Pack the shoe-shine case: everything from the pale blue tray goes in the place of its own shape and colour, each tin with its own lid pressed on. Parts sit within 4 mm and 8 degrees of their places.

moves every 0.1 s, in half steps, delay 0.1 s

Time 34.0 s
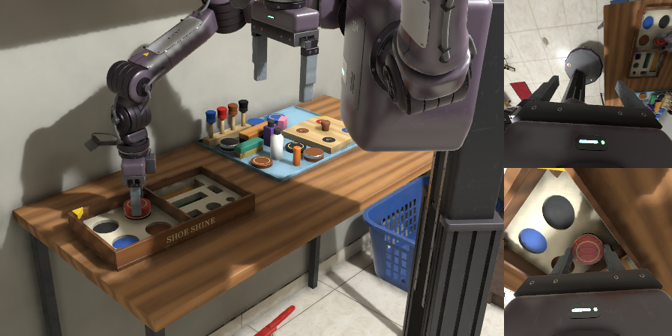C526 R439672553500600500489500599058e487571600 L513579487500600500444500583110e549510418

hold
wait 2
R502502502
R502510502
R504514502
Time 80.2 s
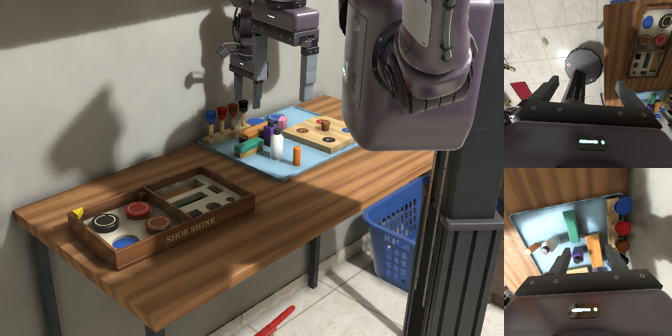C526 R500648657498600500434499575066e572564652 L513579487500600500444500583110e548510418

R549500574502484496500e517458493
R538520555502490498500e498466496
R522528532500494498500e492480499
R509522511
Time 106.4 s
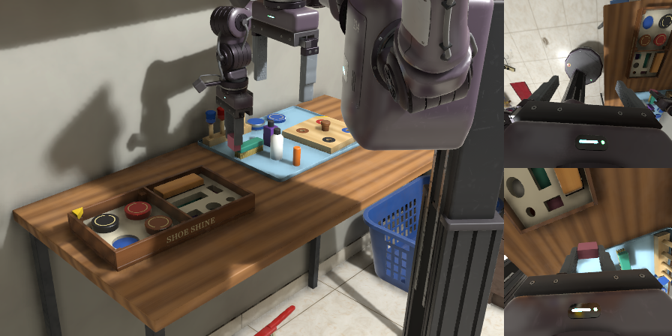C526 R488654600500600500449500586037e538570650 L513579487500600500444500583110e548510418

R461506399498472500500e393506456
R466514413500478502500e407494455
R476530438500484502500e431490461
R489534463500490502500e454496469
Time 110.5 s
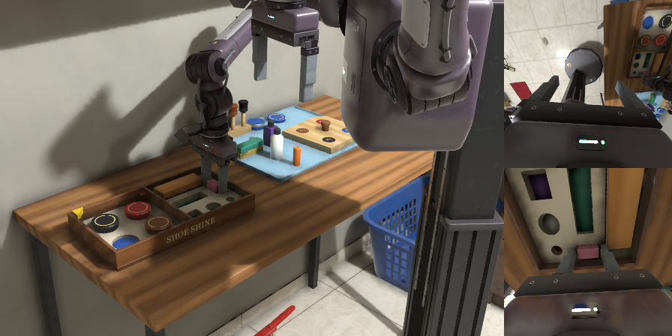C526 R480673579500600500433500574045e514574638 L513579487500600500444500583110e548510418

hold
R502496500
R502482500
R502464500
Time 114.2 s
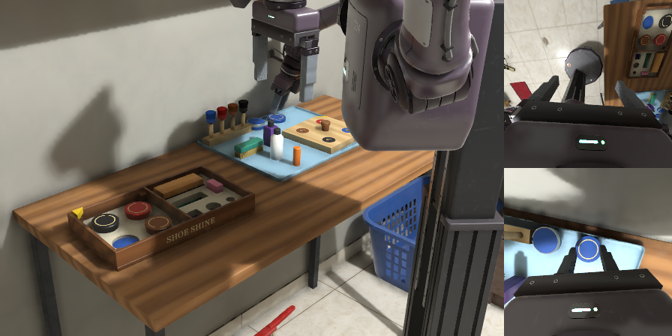C526 R520672705472595515547500588043e586570648 L513579487500600500444500583110e548510418

hold
hold
hold
hold
hold
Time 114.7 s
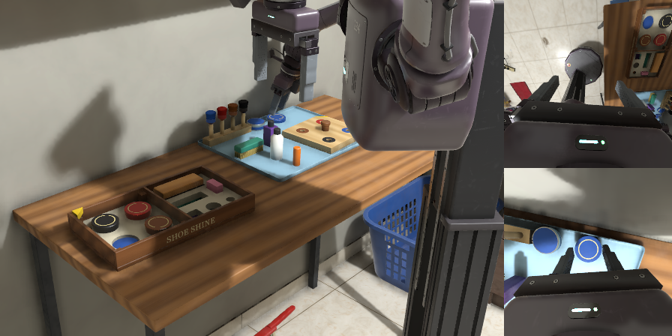C526 R520672705472595515547500588068e587570648 L513579487500600500444500583110e548510418

hold
hold
R502500498
R502508498
R500516498
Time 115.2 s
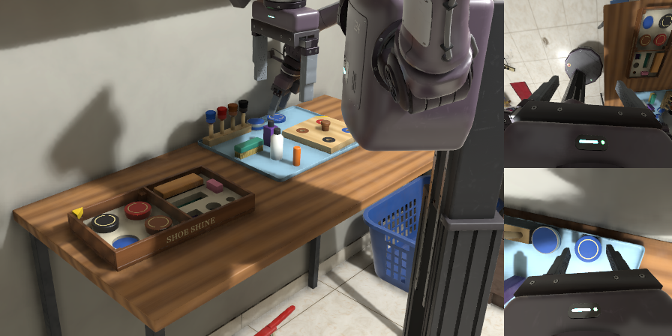C526 R521673705472595515547500588068e586570648 L513579487500600500444500583110e548510418

R500520498
R500520498
R502514498
R502508498
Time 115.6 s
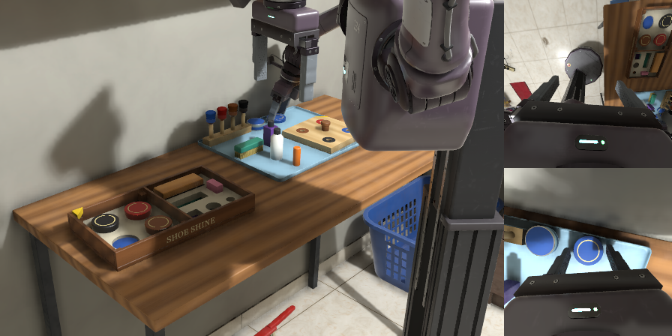C526 R520678705472595515547500588068e584571649 L513579487500600500444500583110e548510418

hold
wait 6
R502498496500500500460
R502498496500500500460
R502498498500500500460
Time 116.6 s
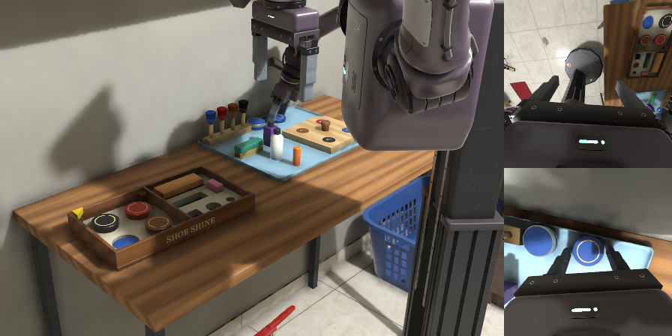C526 R520678705472595515547500588068e584571649 L513579487500600500444500583110e548510417

R502496500500500500460
R502498498502500500490
R502498498502500502490
R502488498500500502490
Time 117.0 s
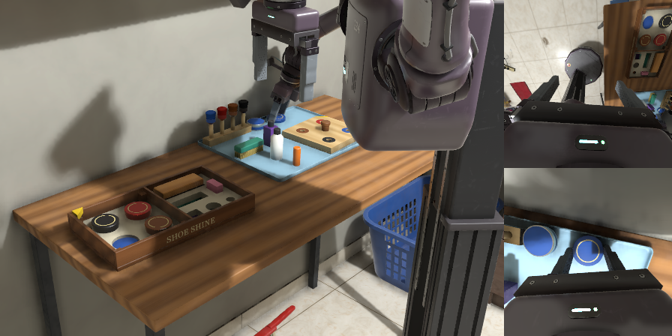C526 R520678705472595515547500588058e584571649 L513579487500600500444500583110e548510418

R500472498
R496456494500496498500
R489444485500488498500
R478440474500480498500
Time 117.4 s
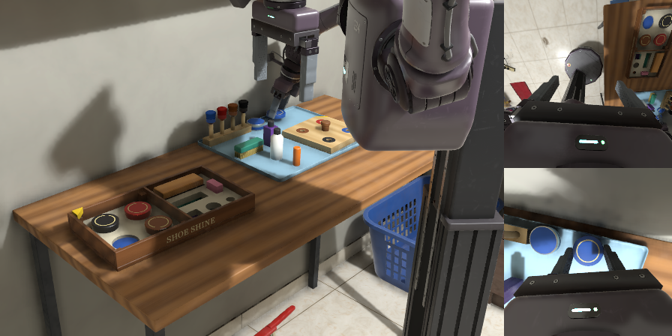C526 R519671704472595514545500589058e587568648 L513579487500600500444500583110e548510418

R470442468498474500500e504488496
R467444463498470500500e500492500
R465446463500468500500
R465448463500468500500
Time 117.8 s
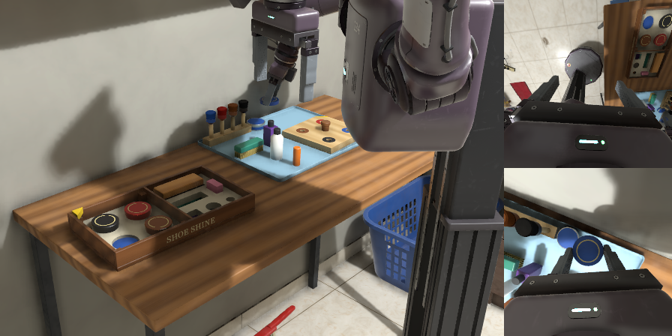C526 R512659697470595508525500597058e588565648 L513579487500600500444500583110e548510418

R469452464500470500500
R472464468500476502500
R480484476500482502500
R489500487500488502500
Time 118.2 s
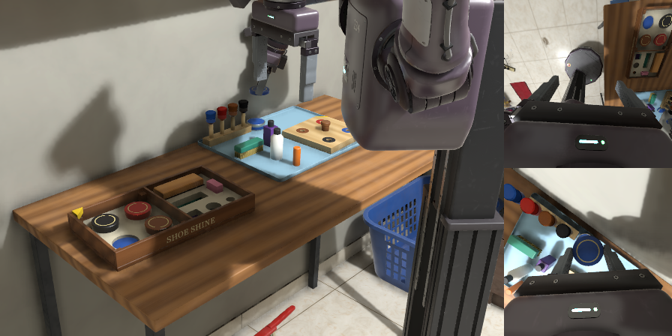C526 R505650690469595501504500600058e586563649 L513579487500600500444500583110e548510417

R496508494500494500500
R500508498
hold
hold
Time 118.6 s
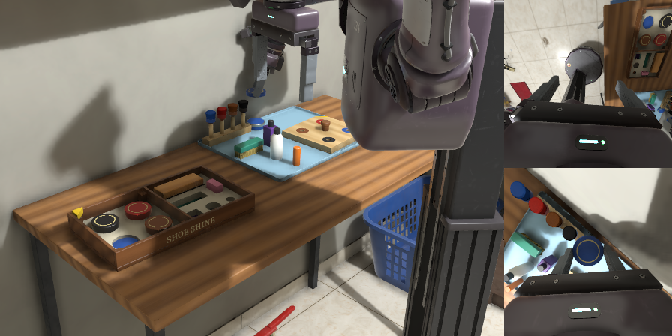C526 R504652689469595500500500600058e585563649 L513579487500600500444500583110e548510417

R502498496
hold
hold
hold
R502510498500494500500
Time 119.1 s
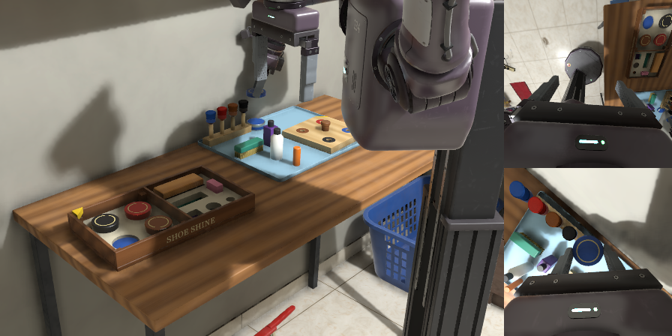C526 R504652689469595500500500600058e585563649 L513579487500600500444500583110e548510417

R504526498500490502500
R504544498
R502556498500498500500
R500558498
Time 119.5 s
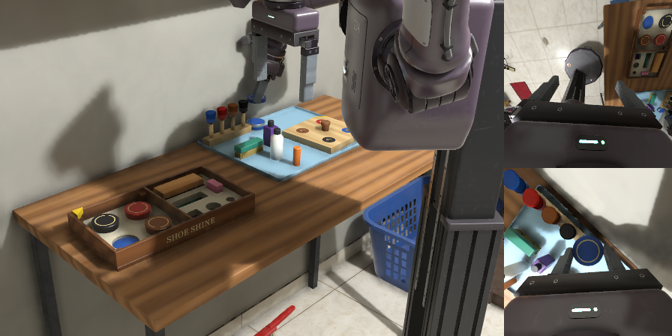C526 R505660689468595498496500600058e582564650 L513579487500600500444500583110e548510417

R502554500
R502538498e486514503
R502518498
R502506498
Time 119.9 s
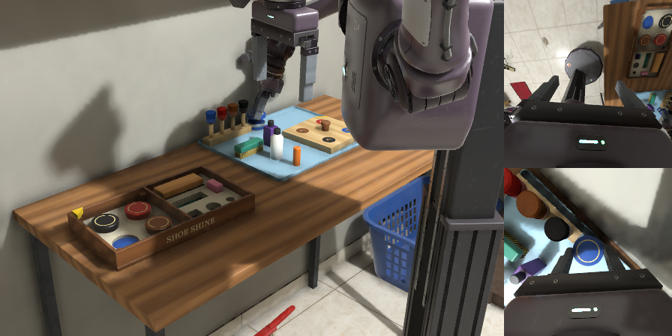C526 R504671689469595498495500600058e579567651 L513579487500600500444500583110e548510417

hold
hold
hold
R502504498
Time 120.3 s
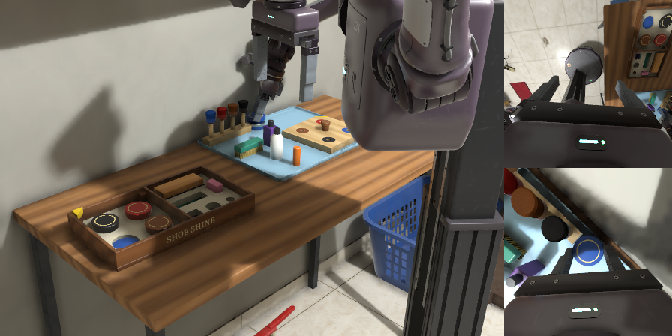C526 R504671689468595498495500600058e579567651 L513579487500600500444500583110e548510417

R502510498
R502510498
R502510498
R502510498
